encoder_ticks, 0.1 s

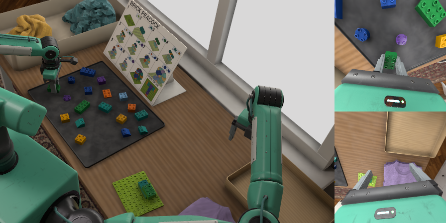R joints 104 57 -88 85 -83 105 -151, 624 -415 279, -1 0 -100, 0 -100 0, 110. L joints 99 65 -114 99 91 -74 -24, 568 425 44, 0 0 -100, -84 -54 0, 30. Torso joints 529. Camera -204 -578 1225, 60 34 -73, 58 -81 10
3235,2694,1046,3016,1102,3237,334,110,3171,2784,756,3176,3084,1209,1778,30,529

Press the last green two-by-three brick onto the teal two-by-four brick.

3234,2694,1045,3016,1102,3236,334,110,3186,2753,758,3235,3082,1199,1807,21,530
